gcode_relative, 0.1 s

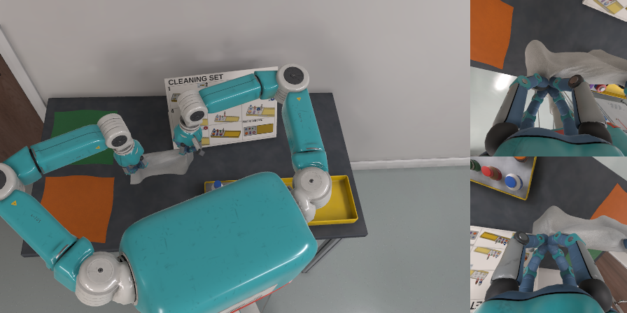R 372 -55 1080, -1 13 -99, 70 71 9, 0, tips 0 -9 120, 6 0 118, 0 4 117, -6 0 119. L 376 103 1080, 0 -14 -99, 71 -70 10, 5, tips 0 10 120, 9 0 120, 0 -9 120, -6 0 118. Base. Camera -222 148 2167, 41 -27 -87, -43 -90 8

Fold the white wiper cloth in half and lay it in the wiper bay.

T2 G91 G1 X0.0 Y0.0 Z0.0 A0.0 B0.0 C0.0 S0.0
M100 (base) 0.2 1.5 -2.2
